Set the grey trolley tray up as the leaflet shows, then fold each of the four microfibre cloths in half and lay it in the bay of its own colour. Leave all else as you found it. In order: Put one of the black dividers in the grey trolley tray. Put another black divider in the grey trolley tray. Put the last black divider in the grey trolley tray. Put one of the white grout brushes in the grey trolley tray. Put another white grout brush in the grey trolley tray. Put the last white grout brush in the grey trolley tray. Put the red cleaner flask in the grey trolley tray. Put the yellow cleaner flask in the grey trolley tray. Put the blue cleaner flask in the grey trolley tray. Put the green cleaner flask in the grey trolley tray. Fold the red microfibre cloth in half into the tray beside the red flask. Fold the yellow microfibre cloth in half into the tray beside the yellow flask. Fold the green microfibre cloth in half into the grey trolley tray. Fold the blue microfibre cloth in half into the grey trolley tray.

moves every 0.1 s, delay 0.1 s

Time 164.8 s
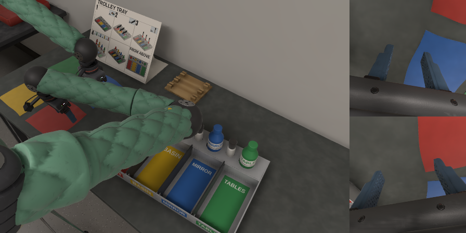C549 R393704432511598514420500559080e505655383 L417704463500600500419500559045e313590499

hold
hold
R501499498 L500499499
hold
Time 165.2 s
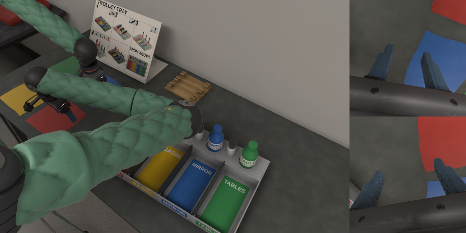C549 R393704432511598514419500559080e505655383 L417704464500600500419500559045e312590499

hold
hold
R500499499 B498503500
L500499499 B493511500
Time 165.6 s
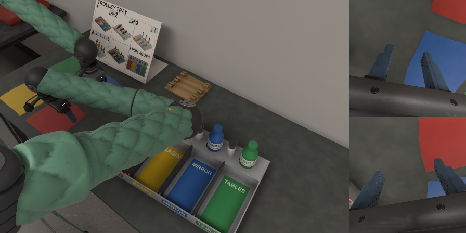C549 R393704432511598514419500559080e505655383 L417705464500600500419500559045e312590499

B486521500
B479530500
B473538500
B471542500
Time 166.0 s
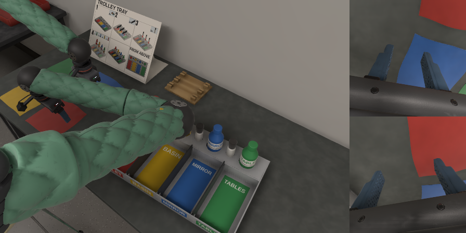C549 R382704432511598514419500559080e490655384 L405705464500600500419500559045e297590500

B471542500
B473539500
B477532500
B484523500
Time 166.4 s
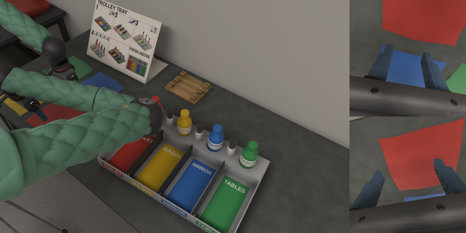C549 R360704434511598514419501559080e472655384 L384705466500600500419500559045e279590501

B492511501
hold
hold
hold
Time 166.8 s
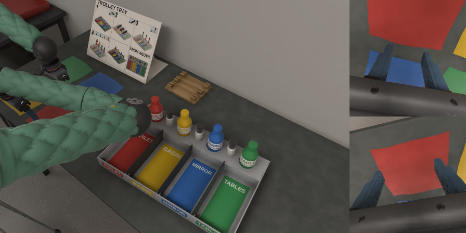C549 R356704434511598514419500559080e468654384 L380705466500600500419500559045e276590502

hold
hold
hold
hold
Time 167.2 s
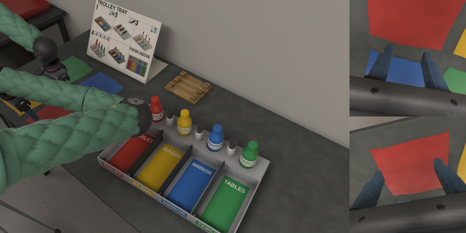C549 R355704434511598514419500559080e467655385 L379705466500600500419500559045e274590501

hold
hold
hold
R500505500500500500465 L499504499
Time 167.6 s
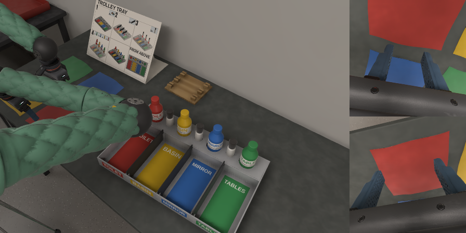C549 R356704434511598514419500559080e468655384 L380705466500600500419500559045e275590501

R501512502 L499511499
R503519503 L500519499
R504523504 L501524499
R504525504 L500526499e512515501
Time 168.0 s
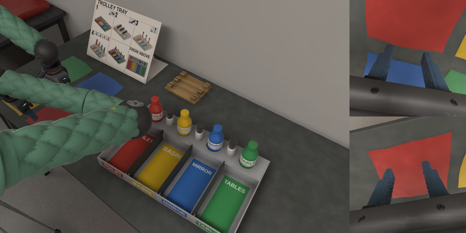C549 R356711435511598514419501559045e468658382 L379711466500600499419500559045e277594502

R504526505e499508495 L500526499
R503526505501501500500e498507496 L500525498500501500500
R503525504 L500524499
R502521503 L500520499e504518500
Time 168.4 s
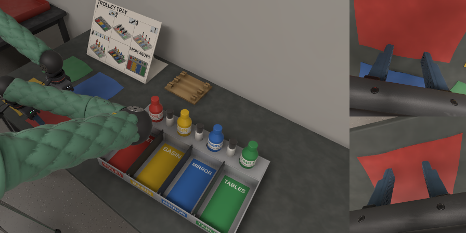C549 R358722438511598514420500560045e467661380 L379722466499600499420500560045e281599502

R502516502 L500516499e499521499
R501510501 L500509499e498520498
R500505500 L500505499e498516498
R500502499 L500502498
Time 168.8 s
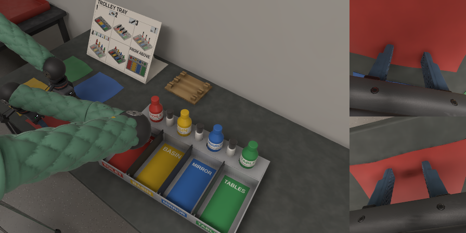C549 R359729439511598514420500560045e466663379 L379729466499600499420500560045e279607501

R500501498 L500501499
hold
hold
hold
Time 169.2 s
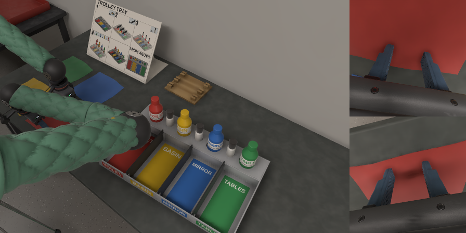C549 R359729439511598514420500560044e466663379 L379730466500600500420500560045e279607501

hold
L500500498
hold
hold
R500501499500500500497 L500500499500500500497
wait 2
R500500499500500500497 L500500499500500500496
L500500499500500500508
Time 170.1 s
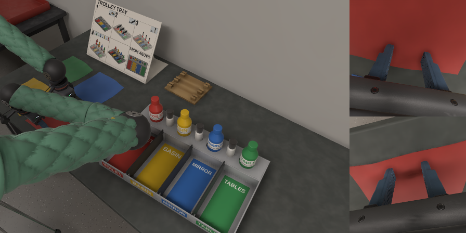C549 R359729439511598514420500560039e466663379 L379730466500600500420500560045e279607501

R500501498500500500497
hold
R500500498500500500497 L500500498500500500497
hold
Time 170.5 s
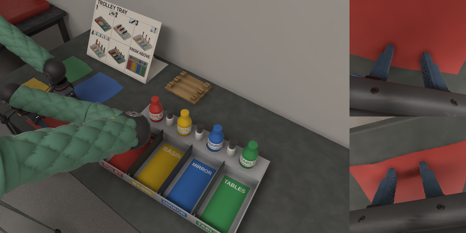C549 R359729439511598514420500560034e466663379 L379730466500600499420500560043e279607501

R500501499500500500497 L500500499500500500497
hold
R500500499500500500497 L500500499500500500497
hold
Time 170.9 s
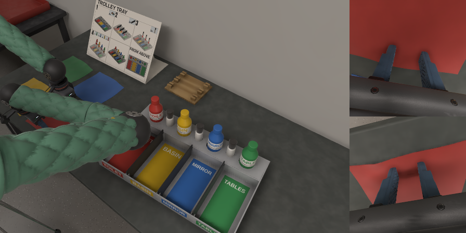C549 R359729439511598514420500560029e466663379 L379730466500600499420500560035e279607501

R501501499500500500497 L500500498500500500497
hold
R501500498500500500497 L500500498500500500497
hold
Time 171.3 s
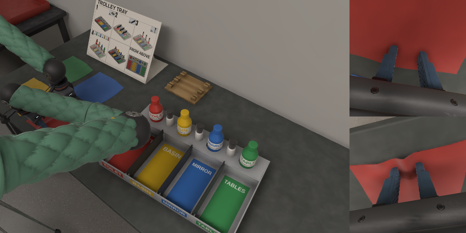C549 R359729439511598514420500560024e466663379 L379730466500600500420500560030e279607501

R500501499500500500497 L500500498500500500497
hold
R500500499500500500497 L500500499500500500497
hold
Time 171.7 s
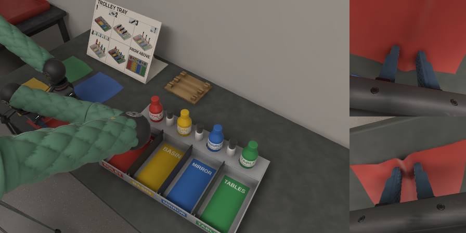C549 R359729439511598514420500560018e466663379 L379730466500600500420500560025e279607501

R500501499500500500497 L500500499500500500497
hold
R500500499500500500497 L500500499500500500497
hold
